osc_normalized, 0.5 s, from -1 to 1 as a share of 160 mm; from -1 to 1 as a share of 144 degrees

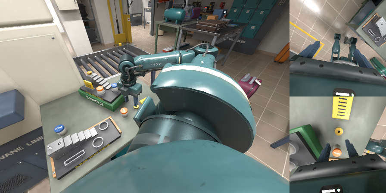R 288 -395 69, 0 1 -100, -99 11 0, 48. L 307 173 296, 0 0 -100, 0 -100 0, 110. Base. Head -65 43. Camera 64 -75 470, 30 -66 -69, -91 -42 0

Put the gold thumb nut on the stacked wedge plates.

[-0.063, -0.136, -0.096, -0.002, 0.001, 0.052, 0.13, 0.000, 0.000, 0.000, 0.000, 0.000, 0.000, -1.00, 0.000, 0.000, 0.000, 0.000, 0.000]
